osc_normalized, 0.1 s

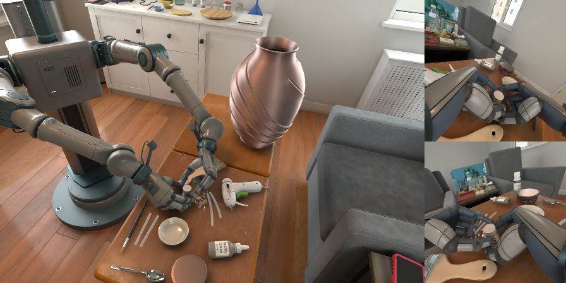R 762 136 21, 17 73 -66, 97 -23 0, 39, tips 15 21 122, 24 75 123, 6 75 123, -9 31 78, -18 32 70. L 763 145 49, 6 -87 -49, -100 -6 0, 18, tips 15 -22 122, 15 -73 123, 6 -36 87, -9 -32 78, -18 -32 69. Camera 1169 -124 661, -57 49 -65, 62 78 5

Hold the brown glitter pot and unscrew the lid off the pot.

[0.000, 0.000, 0.000, 0.000, 0.000, 0.000, 0.16, 0.000, 0.000, 0.000, 0.000, 0.000, 0.000, 0.000, 0.000, 0.000, 0.000, 0.000, 0.000, 0.000, 0.000, 0.000, -0.002, 0.002, 0.003, 0.000, 0.000, 0.000, 0.74, 0.000, -0.016, 0.000, 0.002, 0.008, 0.000, 0.000, 0.000, 0.000, 0.000, 0.000, 0.000, 0.000, 0.000, 0.000]
